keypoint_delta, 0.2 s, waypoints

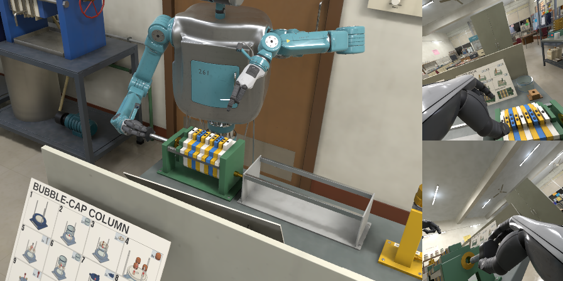R -211 859 1422, 86 0 -52, -45 -50 -74, 42, tips 15 16 124, 21 72 125, 3 75 125. L 83 672 1295, -41 91 -7, 23 17 96, 42, tips 15 -8 124, 15 -85 126, 6 -43 74. Base. Camera 961, 1 53 85, 100 -2 0

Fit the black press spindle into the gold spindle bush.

R508495497493493489508508512t502530492i499484496m501488496 L500500500500500496502501504t500500500m500500499 B500500500
